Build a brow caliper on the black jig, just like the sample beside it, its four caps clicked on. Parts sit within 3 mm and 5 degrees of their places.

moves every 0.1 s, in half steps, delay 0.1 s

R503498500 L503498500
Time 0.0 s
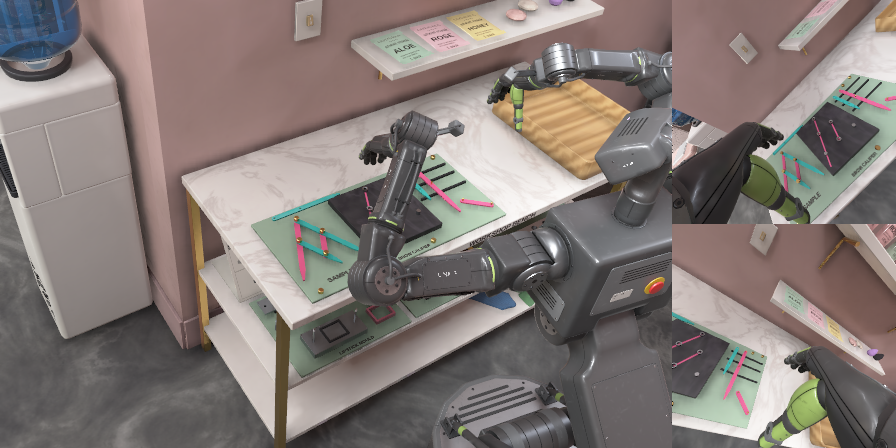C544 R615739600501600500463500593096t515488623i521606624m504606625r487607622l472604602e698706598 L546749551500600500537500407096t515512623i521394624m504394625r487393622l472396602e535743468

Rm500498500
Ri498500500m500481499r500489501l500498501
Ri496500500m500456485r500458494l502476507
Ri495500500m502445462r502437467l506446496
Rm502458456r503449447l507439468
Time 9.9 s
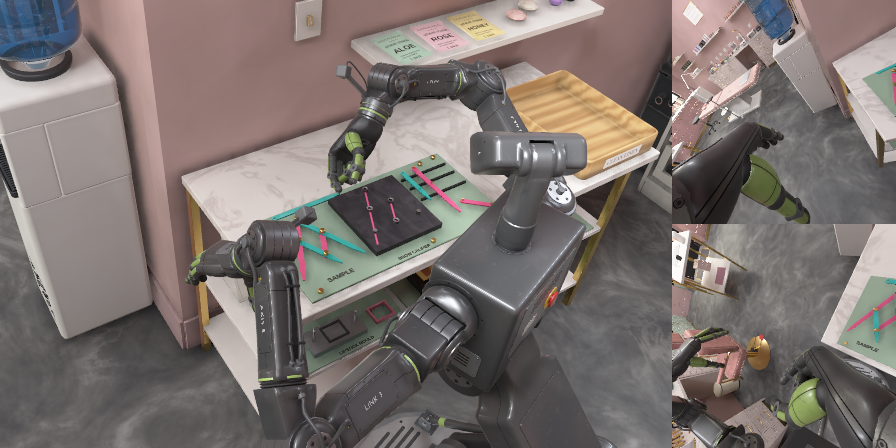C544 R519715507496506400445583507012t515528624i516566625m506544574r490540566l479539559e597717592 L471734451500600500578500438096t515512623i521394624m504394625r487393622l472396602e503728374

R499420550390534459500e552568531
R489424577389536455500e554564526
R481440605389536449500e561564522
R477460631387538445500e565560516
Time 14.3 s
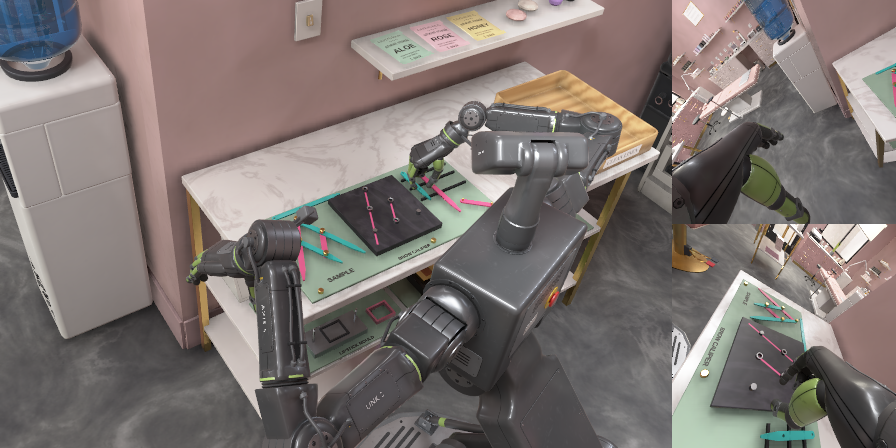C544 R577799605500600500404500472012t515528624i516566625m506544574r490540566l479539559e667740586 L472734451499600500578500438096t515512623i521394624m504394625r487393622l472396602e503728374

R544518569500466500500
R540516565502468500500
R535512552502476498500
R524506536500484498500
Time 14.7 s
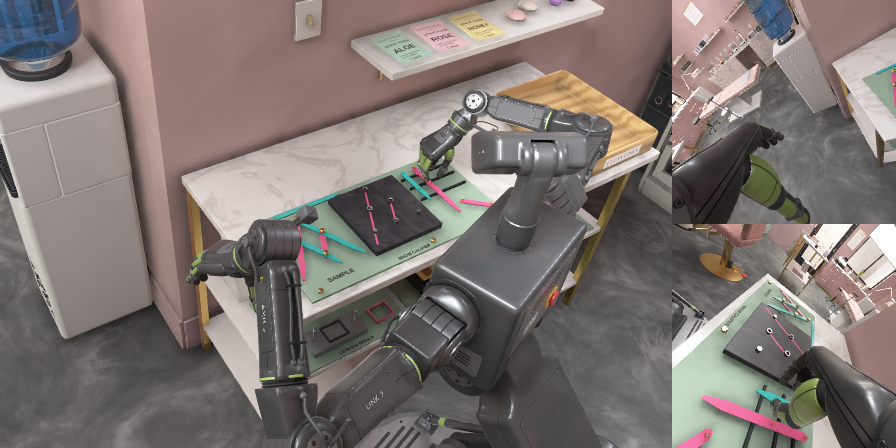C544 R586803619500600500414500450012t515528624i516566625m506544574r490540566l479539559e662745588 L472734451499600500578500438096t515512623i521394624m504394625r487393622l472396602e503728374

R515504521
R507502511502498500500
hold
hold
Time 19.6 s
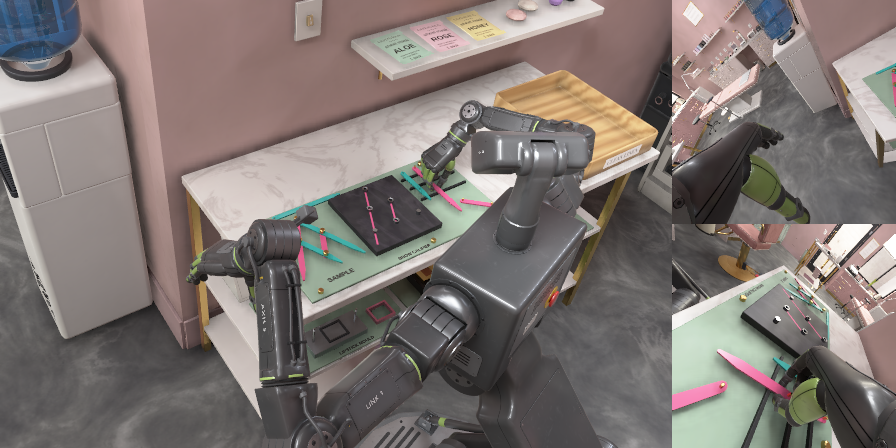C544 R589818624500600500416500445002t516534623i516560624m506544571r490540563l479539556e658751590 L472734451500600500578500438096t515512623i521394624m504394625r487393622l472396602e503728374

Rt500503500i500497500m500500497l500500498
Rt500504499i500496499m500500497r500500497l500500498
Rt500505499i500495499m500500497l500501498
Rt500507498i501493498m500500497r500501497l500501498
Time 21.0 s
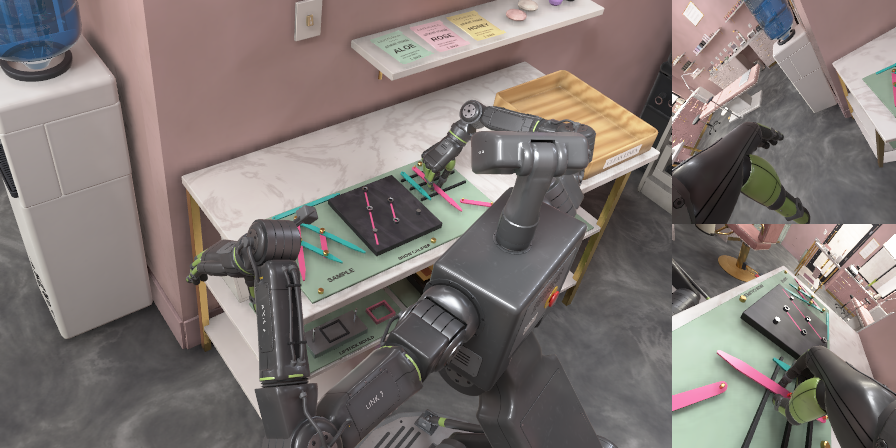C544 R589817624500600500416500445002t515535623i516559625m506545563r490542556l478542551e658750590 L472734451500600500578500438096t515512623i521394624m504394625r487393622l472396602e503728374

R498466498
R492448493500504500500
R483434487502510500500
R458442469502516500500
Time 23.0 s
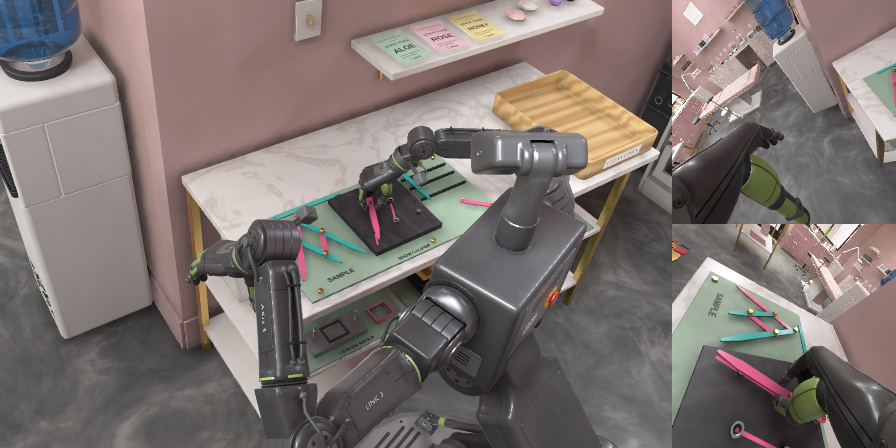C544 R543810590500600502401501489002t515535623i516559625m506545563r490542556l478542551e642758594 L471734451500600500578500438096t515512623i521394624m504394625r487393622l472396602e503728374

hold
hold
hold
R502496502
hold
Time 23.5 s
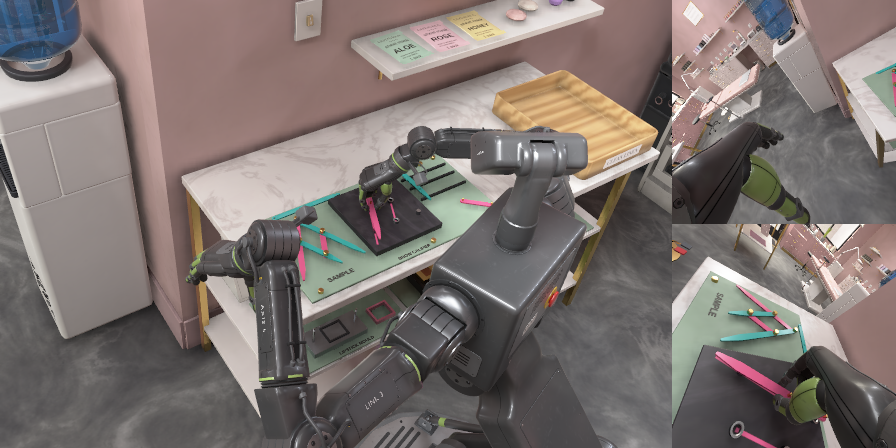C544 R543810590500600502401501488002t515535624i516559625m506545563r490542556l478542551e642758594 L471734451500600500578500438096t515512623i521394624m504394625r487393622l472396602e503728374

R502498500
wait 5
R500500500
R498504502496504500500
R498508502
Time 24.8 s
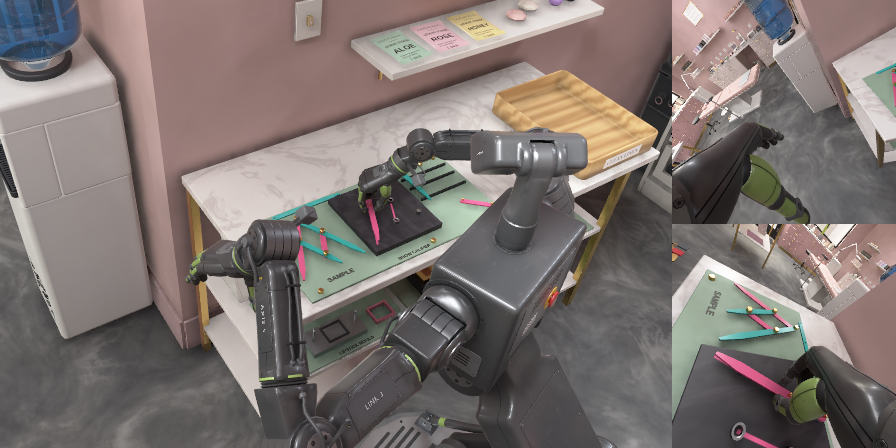C544 R543812591501600500400501491002t515535624i516559625m506545563r490542556l478542551e642759594 L471734451500600500578500438096t515512623i521394624m504394625r487393622l472396602e503728374

R500502500
R502502500
hold
hold
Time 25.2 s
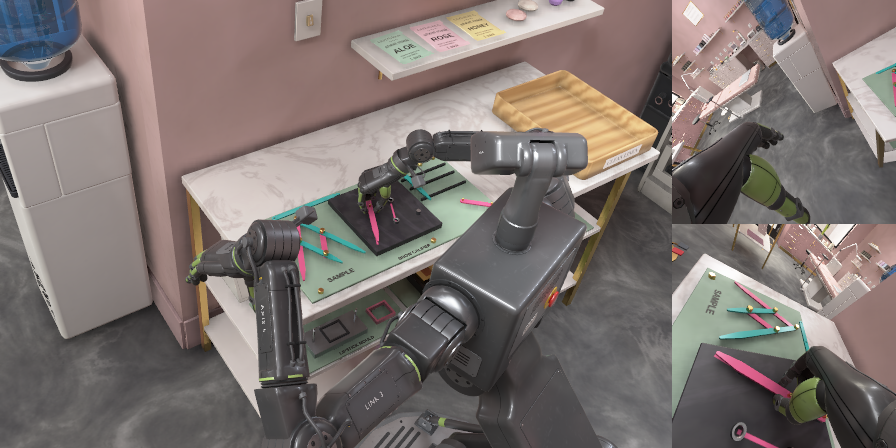C544 R543813591501600500400501490002t515535624i516559625m506545563r490542556l478542551e642760594 L471734451500600500578500438096t515512623i521394624m504394625r487393622l472396602e503728374

Rt501507499i501493498
Rt500503499i500497499
Rt500499500i500501500
Rt500497500i500503500
Rt500496500i500503500
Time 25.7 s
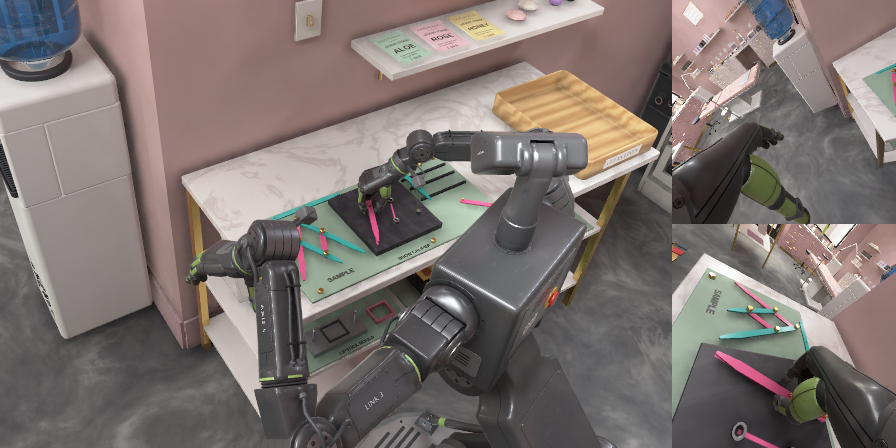C544 R543813591501600500400501490004t515534624i516560625m506545563r490542556l478542551e642759594 L471734451500600500578500438096t515512623i521394624m504394625r487393622l472396602e503728374

hold
Rm500500502r500499502l500499501
Rt500499500i499502500r500498502
R500496500t500499500r500499502l500500501
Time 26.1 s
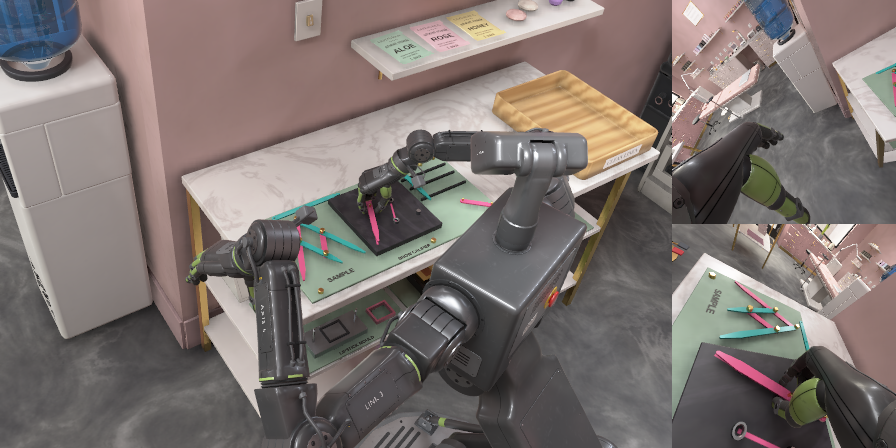C544 R543813591501600500400501490009t515530624i516563625m506545563r490542557l478541552e642760594 L471734451500600500578500438096t515512623i521394624m504394625r487393622l472396602e503728374

R500484500i500501500m500500502r500500502l501500502
R500468498t500499500m500498503r500500502l501499502
R502460498t500499500i500501500m500499503r500498503l501498503
R502460500r500498503l500500502
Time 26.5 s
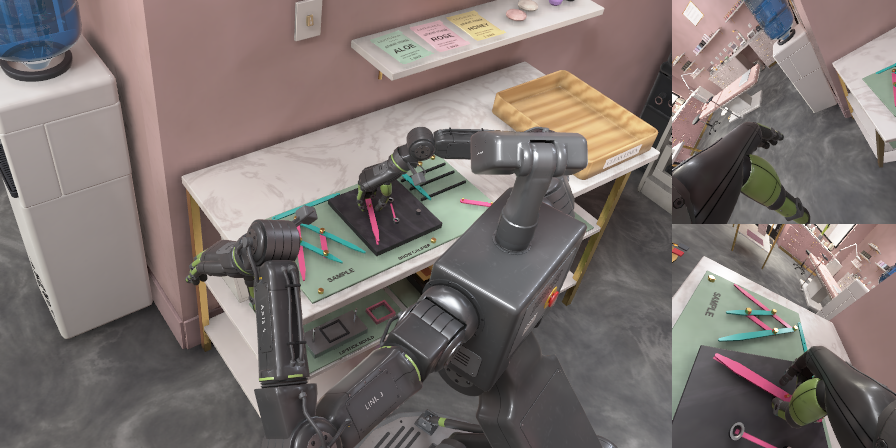C544 R543809591500600500400501490010t515529624i515565625m507543566r490541560l478540554e642758594 L471734451500600500578500438096t515512623i521394624m504394625r487393622l472396602e503728374

R502474500t501499500m500500502r500498503l500500502
R500490500m500500502r500500502l500500502
Rm500500502r500500502
Rm500500502l500500502
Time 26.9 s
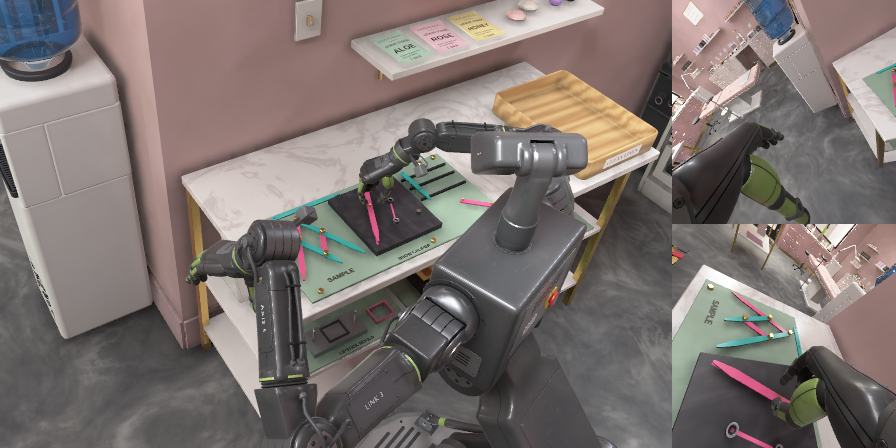C544 R543805591501600500400501490011t515528624i515566625m507543569r490539564l478540557e642757595 L471734451500600500578500438096t515512623i521394624m504394625r487393622l472396602e503728374

Rm500500502r500500502
Rt500499501m500500502l501500502
Ri500502501m500500502r500501501
Rt499491502i499510502m500500502
Rt499478502i499524502m500500502
Rt500467500i500530500m500500502
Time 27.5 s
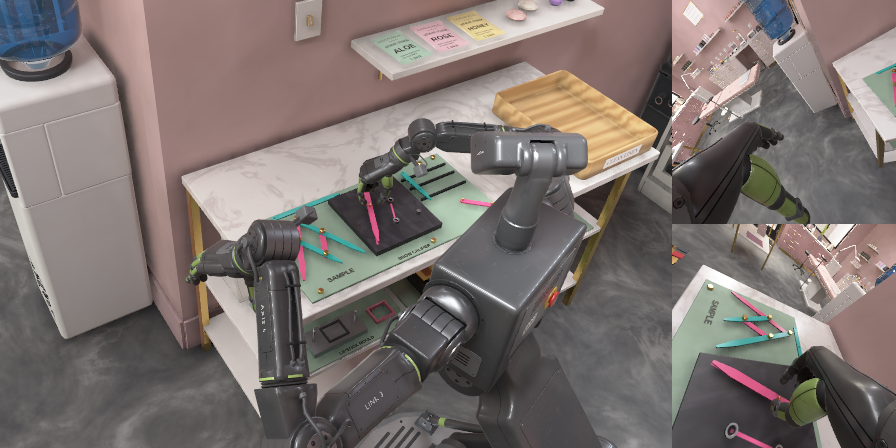C544 R543805591501600500400501490015t515526625i515569626m507543572r490540565l479540559e642757595 L471734451500600500578500438096t515512623i521394624m504394625r487393622l472396602e503728374

Rt501469497i501528497r500500501
Rt501480496i501517496
Rl500499500
hold
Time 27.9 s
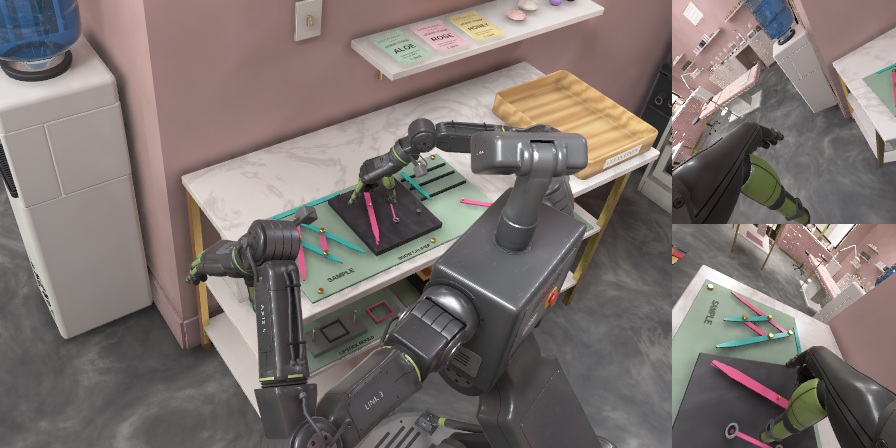C544 R543805591501600500400501490068t515490623i515603625m507543574r490540566l479540559e642757595 L471734451500600500578500438096t515512623i521394624m504394625r487393622l472396602e503728374

hold
R522498505500504500500t500504501i500498501
R543498511500510500500t500516501i500488501
R557498514500520500500t500517497
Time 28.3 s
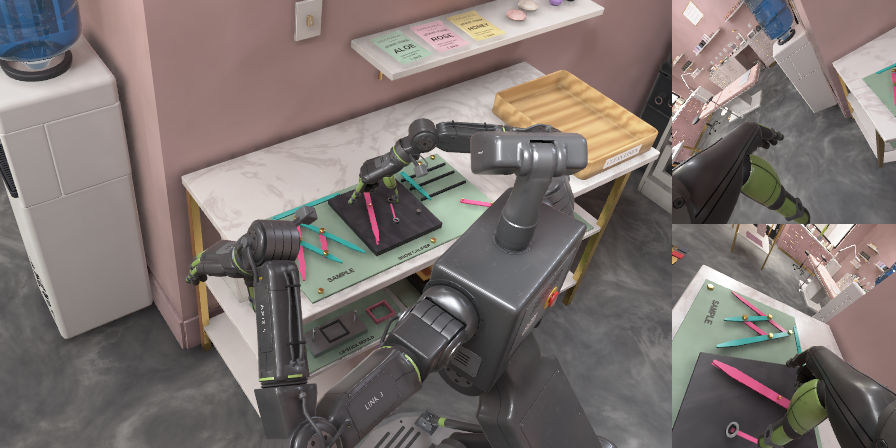C544 R546805592501600500400501493067t515490623i515601625m507543574r490540566l479539559e647755594 L471734451500600500578500438096t515512623i521394624m504394625r487393622l472396602e503728374

R559498514500530500500t500514494i500489496
R559498516500536500500t500512487i500491489
R557498516498536500500t501510486i501488482
R555498514500536502500t501512489i501490486
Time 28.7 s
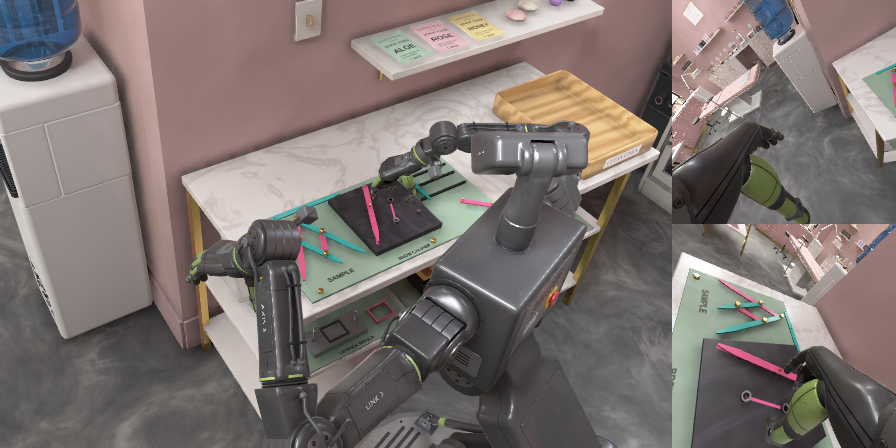C544 R558805595501600500401501515037t516511615i515584619m507543574r490540566l479539559e659748590 L472734451500600500578500438096t515512623i521394624m504394625r487393622l472396602e503728374

R555498514500538500500t501512494i501490492
R557500514500538500500i501490499
R557500516500538500500t500503499i500495500
R555500516500538500500i501495500
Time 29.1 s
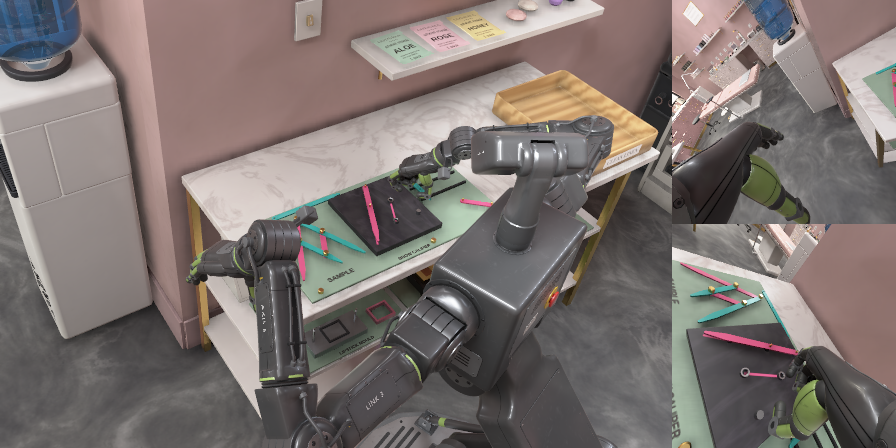C544 R571805598500600500409500542018t517524606i517570608m507543574r490540566l479539559e669739585 L472734451500600500578500438096t515512623i521394624m504394625r487393622l472396602e503728374

R555498516500536500500i501497500
R555498514500536500500t500501500
R555500514500538500500t501504500i500498500
R555500516500538500500t501504500
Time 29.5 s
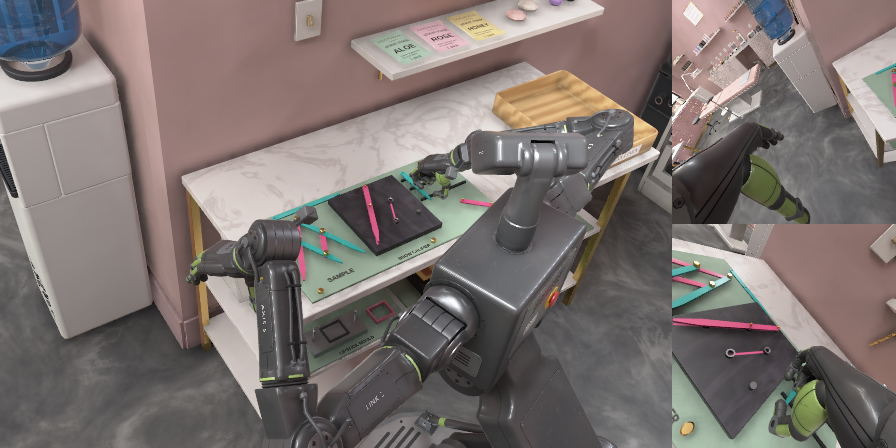C544 R583805601500600500424500565016t517524606i518567608m507543574r490540566l479539559e675731579 L472734451500600500578500438096t515512623i521394624m504394625r487393622l472396602e503728374

R555500516498538500500t500501500i500497499r500501499
R555498516500538500500t500502500i499500500r500501500
R555498514500538500500i500498499r500500499
R555498514500536500500i500501500r500500501
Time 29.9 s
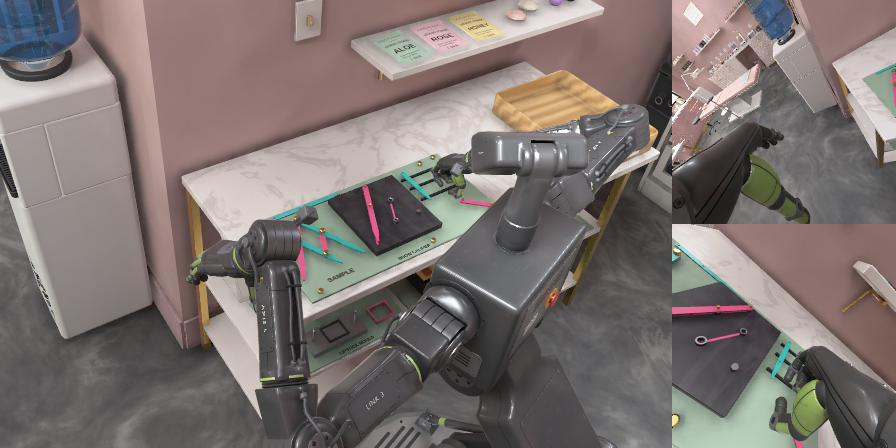C544 R595805604499600500446500584012t517527606i517565608m507543574r490540566l479539559e679725574 L472734451499600500578500438096t515512623i521394624m504394625r487393622l472396602e503728374

R555500516500536500500e518490477
R555500516500538498500e515492481
R553502516500538498500
R553508514500538500500
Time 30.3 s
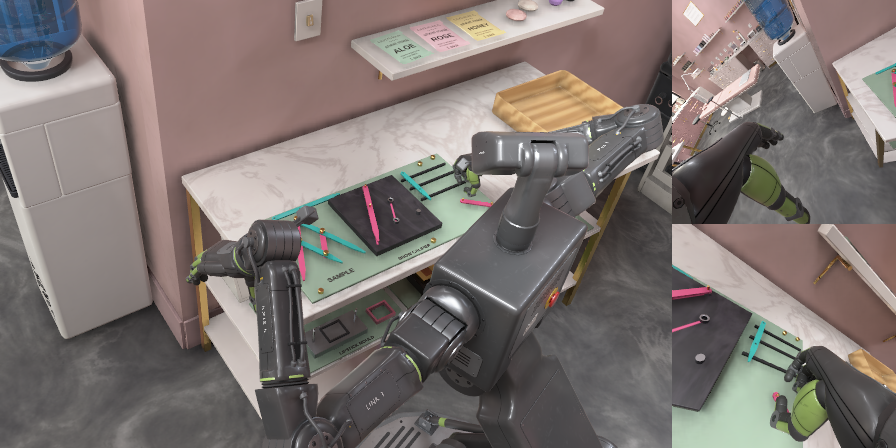C544 R607805608499600500471500596011t517528606i518566607m507543574r490540566l479539559e682722570 L472734451499600500578500438096t515512623i521394624m504394625r487393622l472396602e503728374

R549518513500536500500
R537532510500536500500
R526546508500536500500
R512550505500532498500
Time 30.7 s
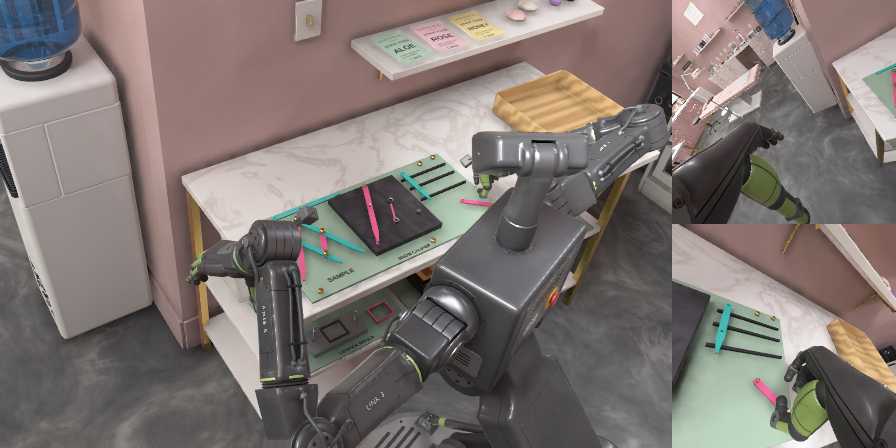C544 R615809610499600500495500600011t517528606i518566607m507543574r490540567l479539559e682722570 L472734451499600500578500438096t515512623i521394624m504394625r487393622l472396602e503728374

R504546502500524498500
R498532500500514500500
R500516500500506500500
R500504500
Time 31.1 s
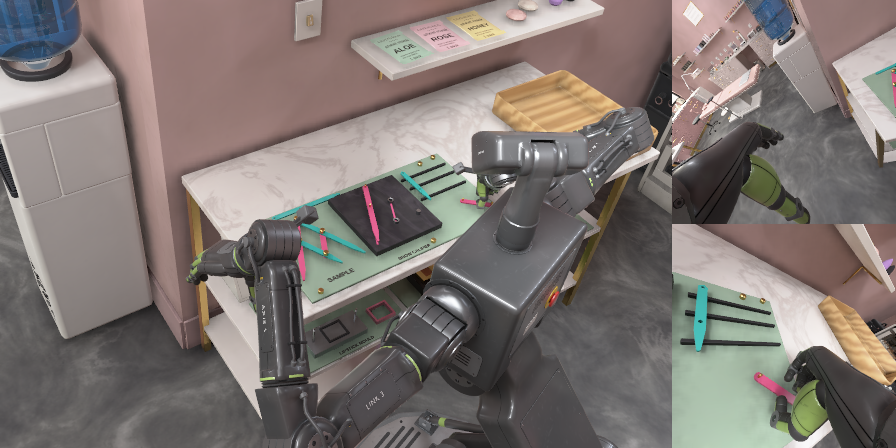C544 R617819610499600500514500599011t517528606i518566607m507543574r490540567l479539559e678729576 L472734451499600500578500438096t515512623i521394624m504394625r487393622l472396602e503728374

R498500500
hold
hold
hold
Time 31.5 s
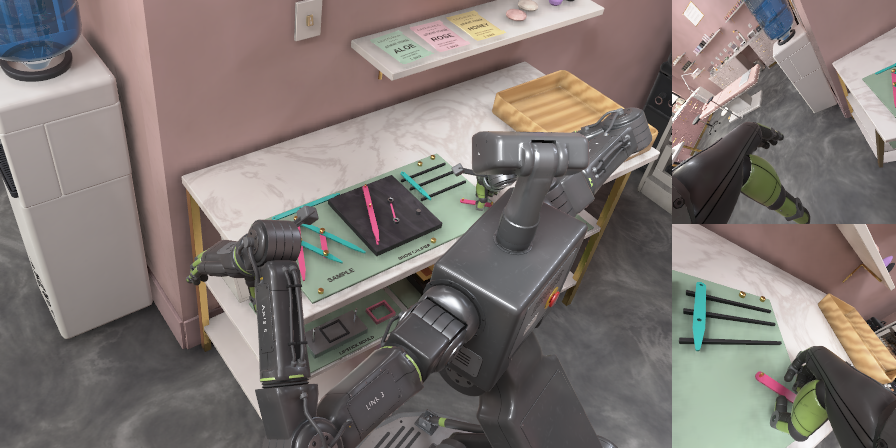C544 R617819610499600500514500599011t517528606i518566607m507543574r490540567l479539559e678729576 L472734451499600500578500438096t515512623i521394624m504394625r487393622l472396602e503728374

hold
hold
R498500500
hold
hold
hold
R498498500
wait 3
R498502502
R496504504
R496506506
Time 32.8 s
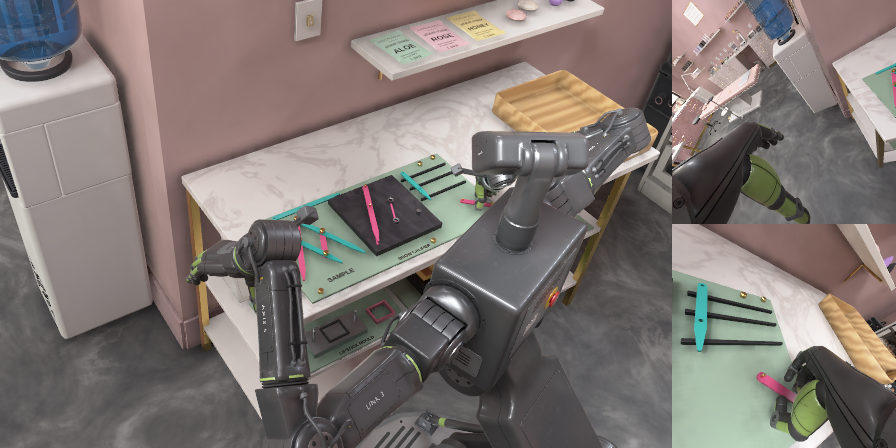C544 R616820611499600500513500599011t517528606i518566607m507543574r490540567l479539559e677730577 L472734451499600500578500438096t515512623i521394624m504394625r487393622l472396602e503728374

R496508506
R498508504
R498506502
R498504500
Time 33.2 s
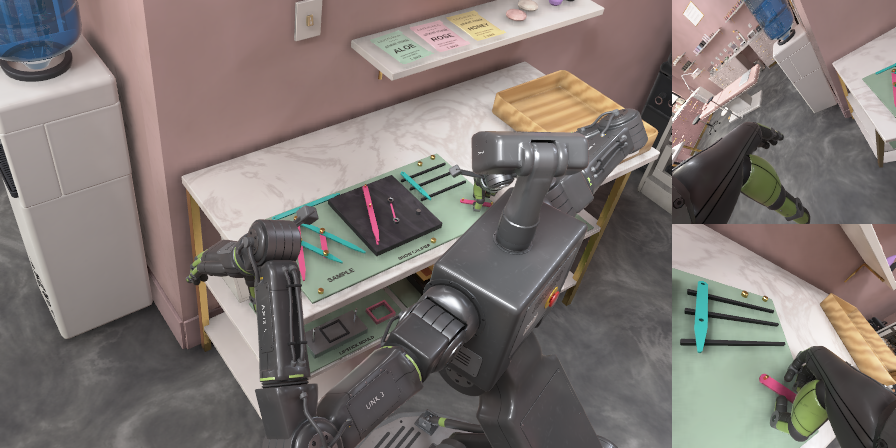C544 R616821612499600500514500599011t517528606i518566607m507543574r490540567l479539559e677731578 L472734451499600500578500438096t515512623i521394624m504394625r487393622l472396602e503728374

R500504500
R500504500
hold
hold
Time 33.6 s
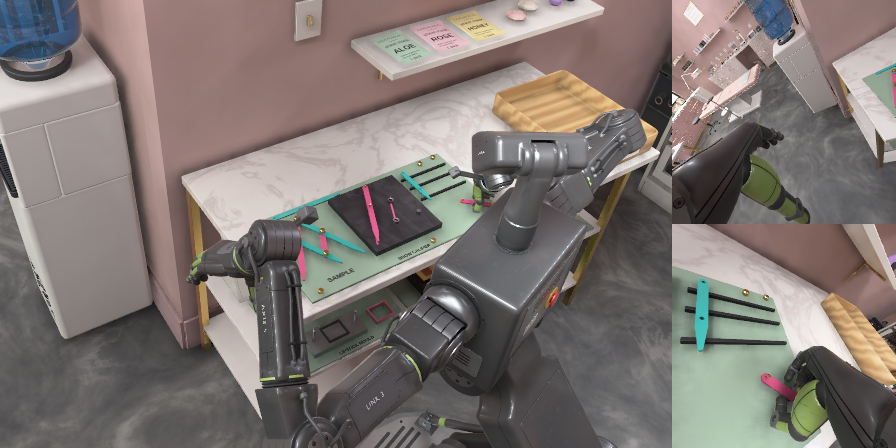C544 R616822612499600500514500599011t517528606i518566607m507543574r490540567l479539559e676732578 L472734451499600500578500438096t515512623i521394624m504394625r487393622l472396602e503728374

hold
R500500500
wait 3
Rt500505500i500496500
hold
Ri500495500
Ri500495500
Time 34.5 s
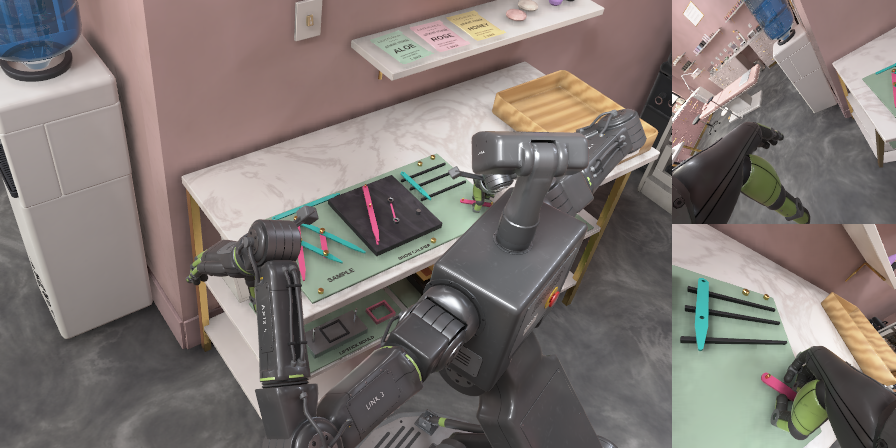C544 R616822612499600500514500599006t517532606i518562607m507543574r490540567l479539559e676732578 L472734451499600500578500438096t515512623i521394624m504394625r487393622l472396602e503728374

Rt500501500
Rt500497500i500495500
Rt500498500i500499500r500500499
Rt501502499i501498499m500501499r500500498l500501499
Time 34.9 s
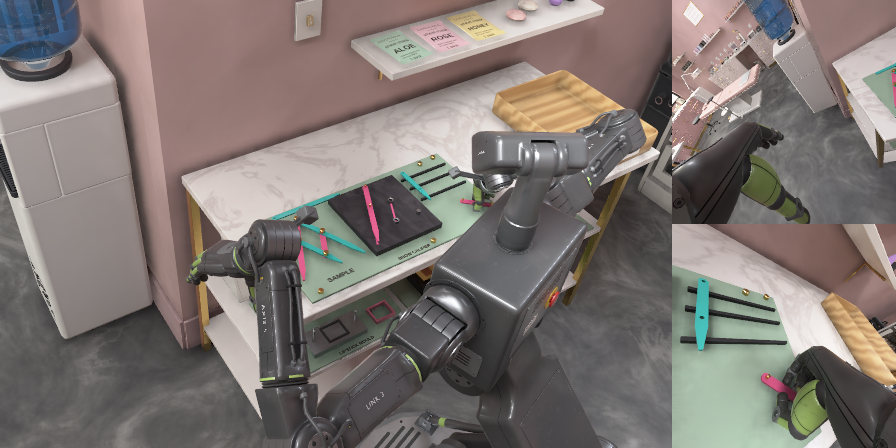C544 R616822612499600500514500599004t517532606i518558608m507543574r490540567l479539559e676732578 L472734451499600500578500438096t515512623i521394624m504394625r487393622l472396602e503728374

Ri501498498m500500497r500500497l501500497
Rt501504498i501497498r500500497l501500497
Rt500504499i500496499m500500497r500500497l501500497
Rm500500497r500500497
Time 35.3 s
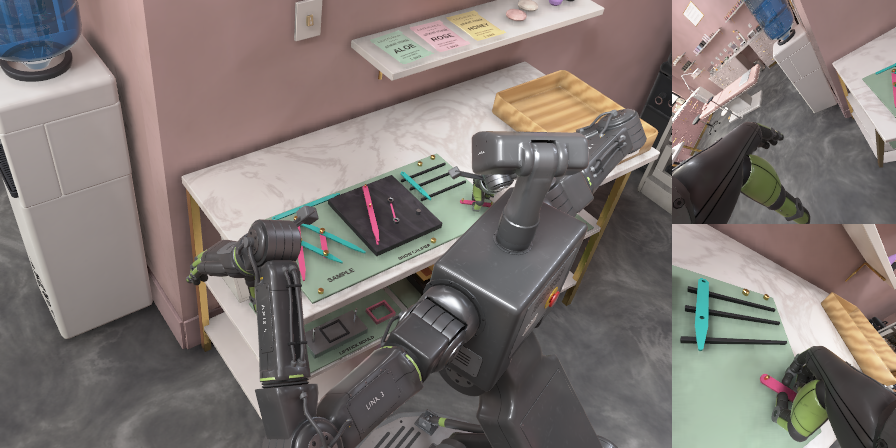C544 R616822611499600500514500599003t518533606i519558608m507543571r490540564l479539557e676732578 L472734451499600500578500438096t515512623i521394624m504394625r487393622l472396602e503728374

Rm500500497r500500497l500500498
Ri501496498m500500497r500500497l500501498
R500496500
R500486500m500500497r500501498l500501498
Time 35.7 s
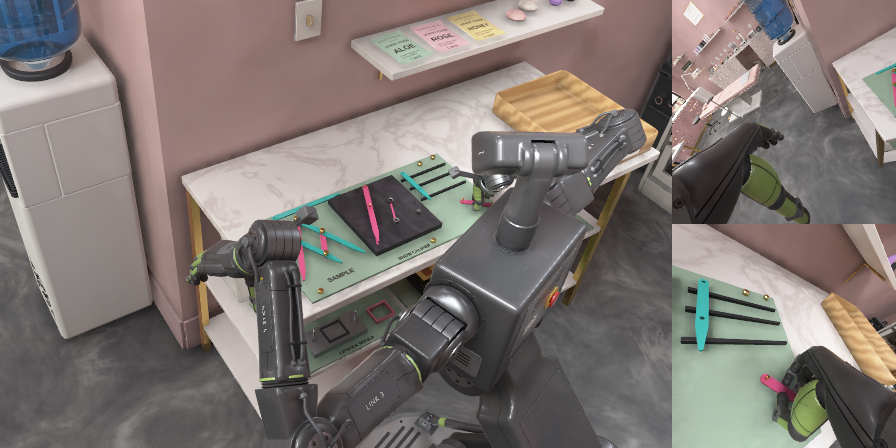C544 R616822611499600500514500599003t518533607i518558608m507543567r490540560l479540554e676731578 L472734451499600500578500438096t515512623i521394624m504394625r487393622l472396602e503728374

R498470500500498500500
R494458500500488500500
R490450497500476500500m500501499r499501499l500501500
R480452493500468502500
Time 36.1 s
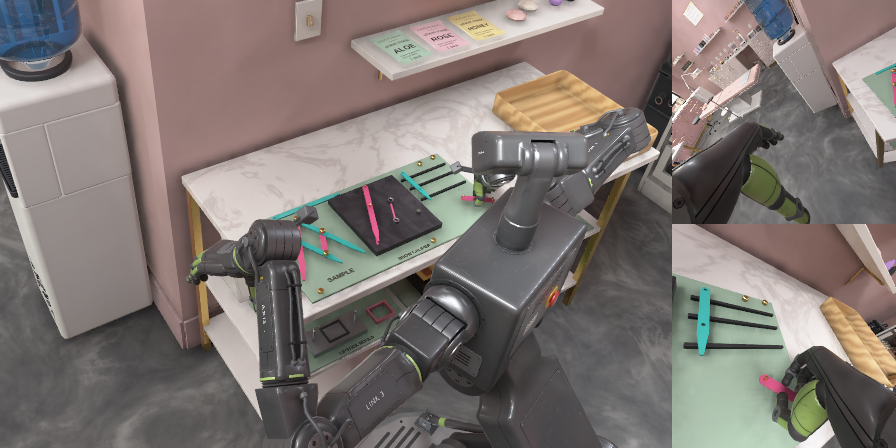C544 R615816611499600500507500600002t518533607i519558608m507543565r490541558l479541552e679727574 L472734451499600500578500438096t515512623i521394624m504394625r487393622l472396602e503728374

R469462490500464502500
R461474489500462500500
R457488489500462500500
R455496487498462502500
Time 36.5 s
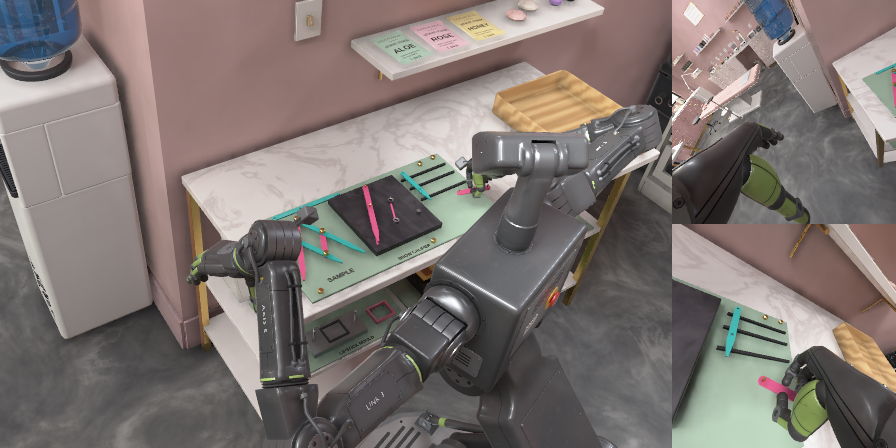C544 R609808609499600500481500598003t518533607i519558608m507544564r490541558l478541552e681724572 L472734451499600500578500438096t515512623i521394624m504394625r487393622l472396602e503728374

R453498487498462502500
R453498487500464502500
R455500485500464502500
R455500485500462502500
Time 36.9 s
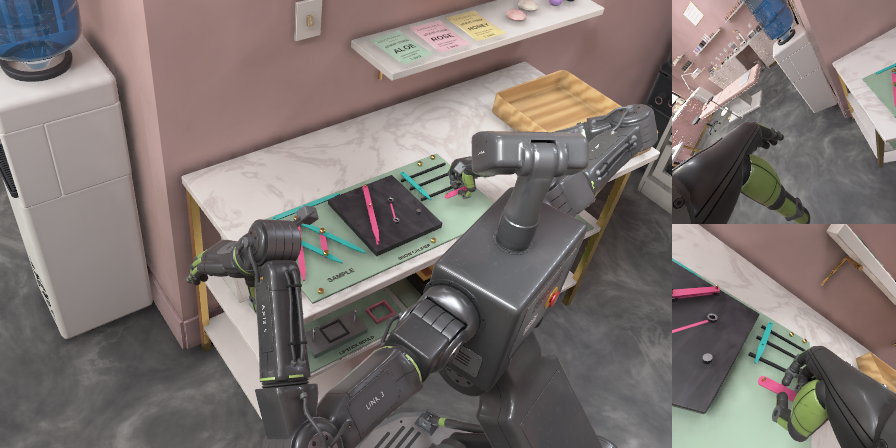C544 R598808606498600499454500589003t518533607i519558608m507544564r490541558l478541552e679726575 L472734451499600500578500438096t515512623i521394624m504394625r487393622l472396602e503728374

R455498487500462500500
R453498487498464500500
R453500485498464502500
R455500485498462502500
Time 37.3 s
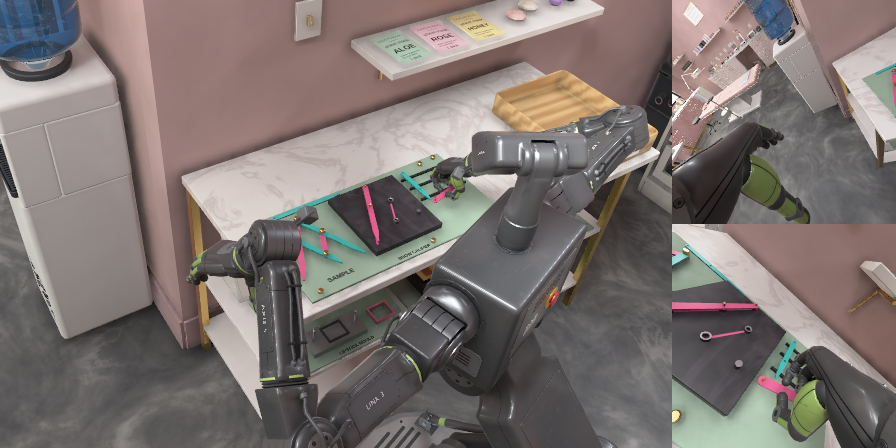C544 R589808603498600497432501573003t518533607i519558608m507544564r490541558l478541552e676729578 L472734451499600500578500438096t515512623i521394624m504394625r487393622l472396602e503728374

R455498487500462502500
R455498487500462502500
R453500485498462500500
R453500485498462500500
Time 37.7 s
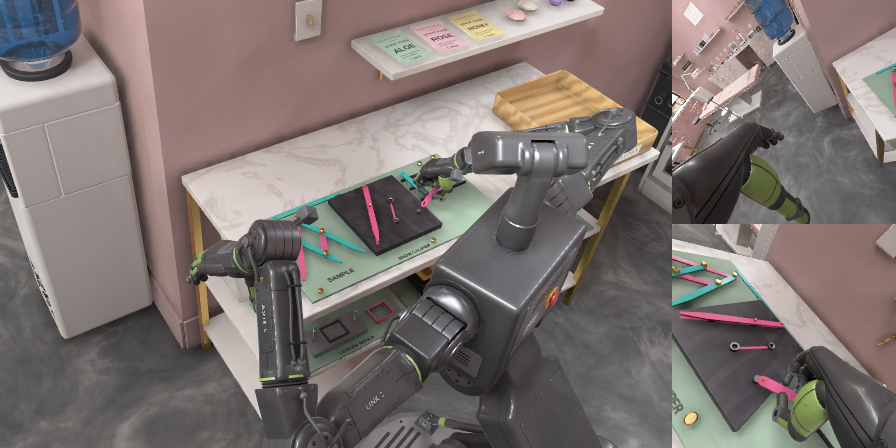C544 R580808600498600496416500554003t518533607i519558608m507544564r490541558l478541552e673733581 L472734451499600500578500438096t515512623i521394624m504394625r487393622l472396602e503728374

R455498487500462500500
R455498487500462502500
R455500485498464500500
R455500485498464500500
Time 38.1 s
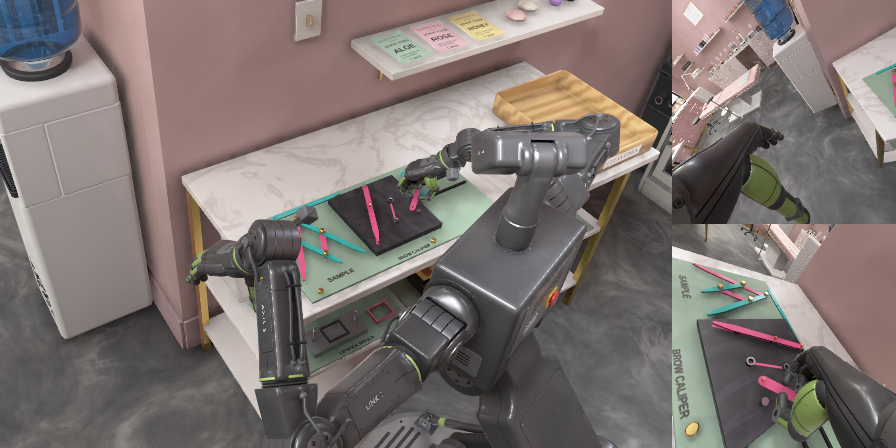C544 R569808596499600494403500525003t518533607i519558608m507544564r490541558l478541552e665743587 L472734451499600500578500438096t515512623i521394624m504394625r487393622l472396602e503728374

R455502485500462500500
R459510487500464500500
R467520490500468500500e461530515
R478524495500478502500e471518510
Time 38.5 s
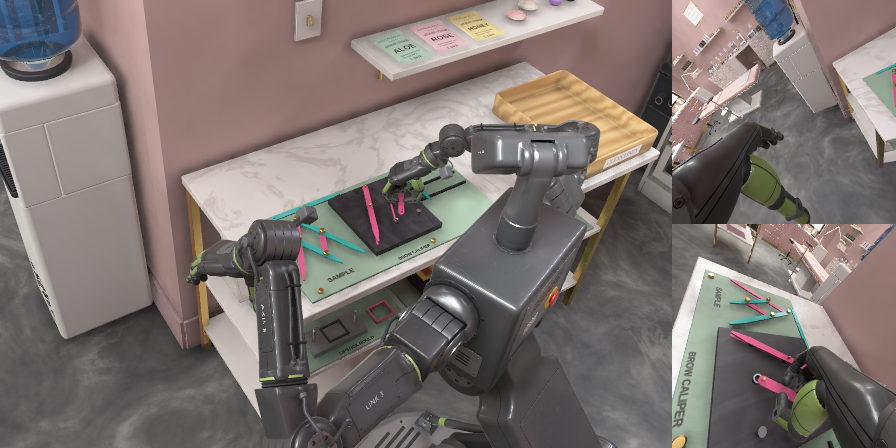C544 R560810594501600494400500498003t518533607i519558608m507544564r490541558l478541552e657751591 L471734451500600500578500438096t515512623i521394624m504394625r487393622l472396602e503728374

R492518497500488502500
R500508498500496500500
R502502500
hold
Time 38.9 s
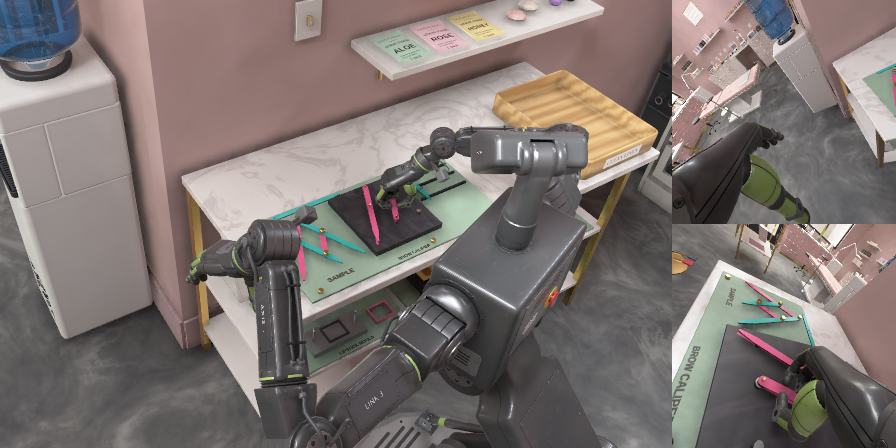C544 R558813593501600494400500490003t518533607i519558608m507544564r490541558l478541552e655753591 L471734451500600500578500438096t515512623i521394624m504394625r487393622l472396602e503728374

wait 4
R502498498
hold
R502498500
hold
hold
hold
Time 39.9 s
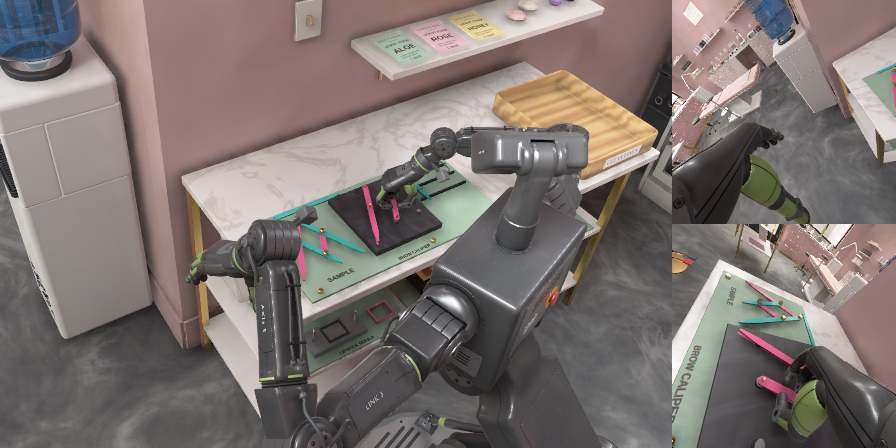C544 R558813593501600494400500490003t518533607i519558608m507544564r490541558l478541552e655752591 L471734451500600500578500438096t515512623i521394624m504394625r487393622l472396602e503728374

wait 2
R500500500498500500500
R500502500496502500500
R500502500494502500500
R498502500492502499500
R498504502494502500500
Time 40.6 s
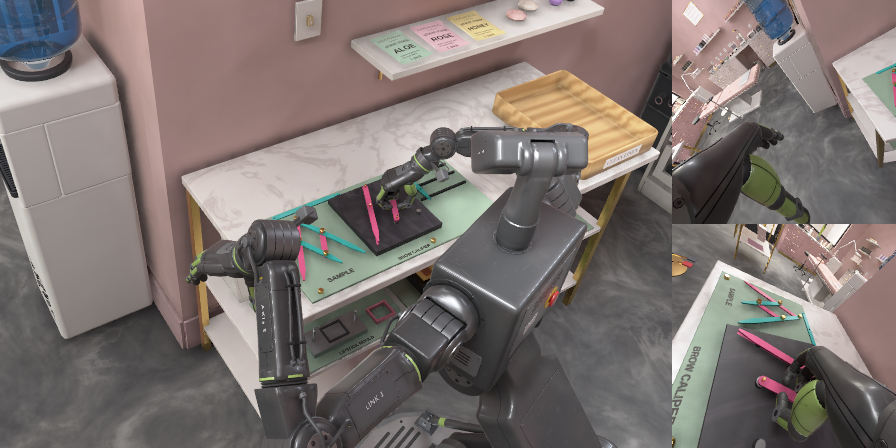C544 R558814593501600490400500491003t518533607i519558608m507544564r490541558l478541552e654753591 L471734451500600500578500438096t515512623i521394624m504394625r487393622l472396602e503728374

R500506502
R500506500
R500504498
R500504500
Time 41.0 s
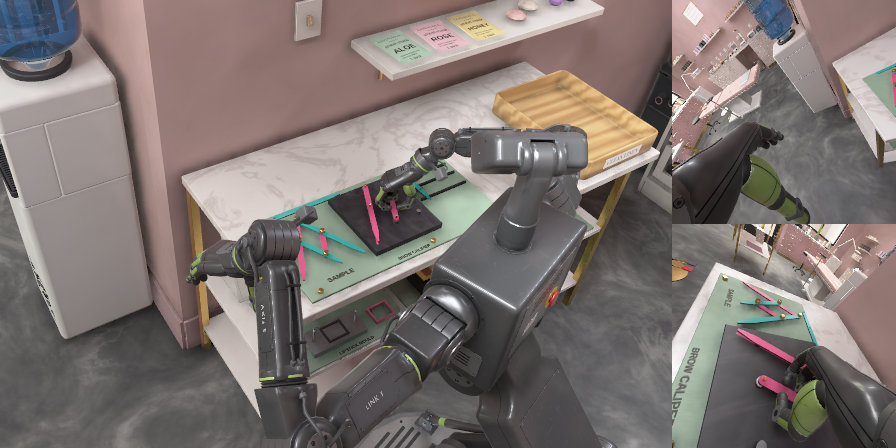C544 R558815593501599488400500492003t517533607i519558608m507544564r490541558l478541552e654754591 L471734451500600500578500438096t515512623i521394624m504394625r487393622l472396602e503728374

R500498500
hold
hold
hold
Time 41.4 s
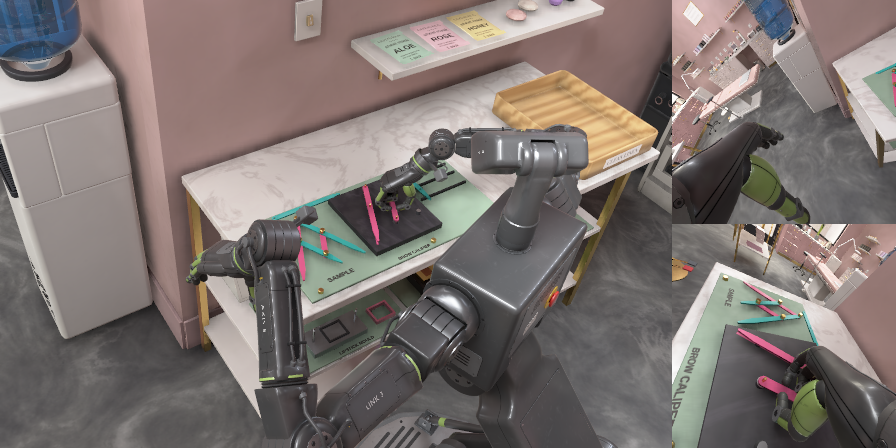C544 R558815593501599488400500492003t517533607i519558608m507544564r490541558l478541552e654754591 L471734451500600500578500438096t515512623i521394624m504394625r487393622l472396602e503728374

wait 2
Rt500503498i500498499
Rt500501500i500499500
Rt500498500i500502500
Rt500496500i500504500
Rt500493500i499508500m500500501r500500501l500500501
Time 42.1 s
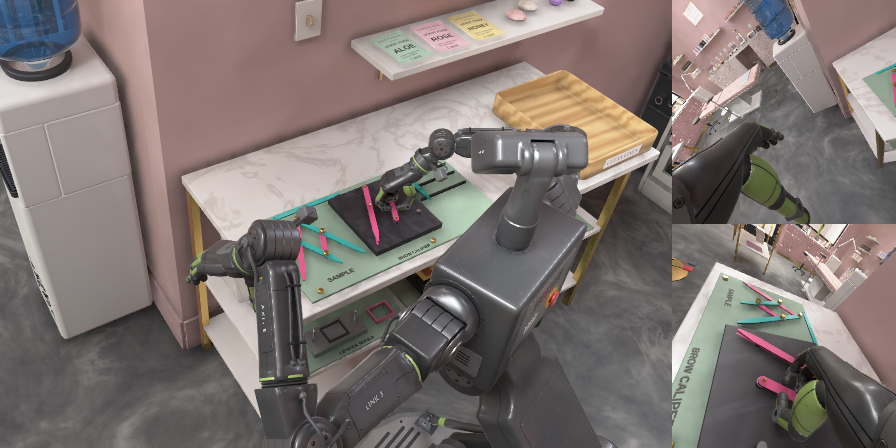C544 R558815593501599489400500492004t517532607i519558608m507544564r490541558l478541552e654754591 L471734451500600500578500438096t515512623i521394624m504394625r487393622l472396602e503728374

Rt500496500m500499505r500500502l500500502
Rm500500506l501498505
Rm499500506r501497504l501498504
R502492500m499500505r501498504l500500503
